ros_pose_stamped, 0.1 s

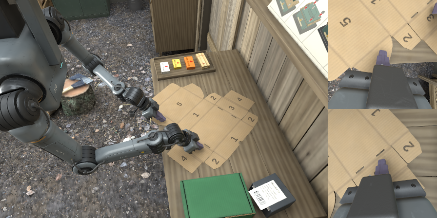R 626 -173 21, 60 11 -80, 17 -99 0, 0. L 474 16 21, 59 -12 -80, -18 -98 1, 0. Base. Camera 435 -738 989, 4 65 -76, 99 -12 -5
right_pose: {position: {x: 0.6262, y: -0.1732, z: 0.0210}, orientation: {x: -0.944, y: -0.081, z: -0.318, w: 0.029}}
right_gripper: {position: 0.0000}
left_pose: {position: {x: 0.4736, y: 0.0163, z: 0.0210}, orientation: {x: 0.945, y: -0.085, z: 0.313, w: 0.033}}
left_gripper: {position: 0.0000}
base: {forward: 0.0000, left: 0.0000, turn_left: 0.000}

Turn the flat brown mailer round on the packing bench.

right_pose: {position: {x: 0.5628, y: -0.1532, z: 0.0142}, orientation: {x: -0.947, y: -0.082, z: -0.308, w: 0.030}}
left_pose: {position: {x: 0.4820, y: 0.0744, z: 0.0151}, orientation: {x: 0.948, y: -0.085, z: 0.305, w: 0.025}}
left_gripper: {position: 0.0001}
base: {forward: 0.0001, left: 0.0000, turn_left: 0.000}
